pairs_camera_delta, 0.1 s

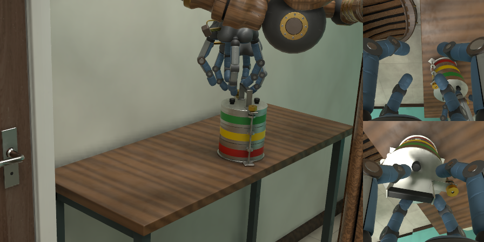R 178 -107 1898, -3 95 32, 39 -28 88, 62, tips 0 -42 179, 42 0 179, -3 39 178, -42 0 179. L 130 -110 1620, -4 95 31, -100 -3 -4, 69, tips 0 45 179, 45 0 179, 0 -44 178, -44 0 179. Camera 711, 4 -95 -32

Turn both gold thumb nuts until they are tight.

R: position x=-1 y=-1 z=-1 rotation rx=+0.0 ry=+0.3 rz=+0.1 grip=+6 thumb thumb_x=+0 thumb_y=-9 thumb_z=+0 index index_x=+9 index_y=+0 index_z=+0 middle middle_x=-3 middle_y=+3 middle_z=-2 ring ring_x=-2 ring_y=-1 ring_z=-2 | L: position x=+0 y=+0 z=+0 grip=-1 thumb thumb_x=+0 thumb_y=+0 thumb_z=+0 index index_x=+0 index_y=+0 index_z=+0 middle middle_x=+0 middle_y=+0 middle_z=+0 ring ring_x=+0 ring_y=+0 ring_z=+0
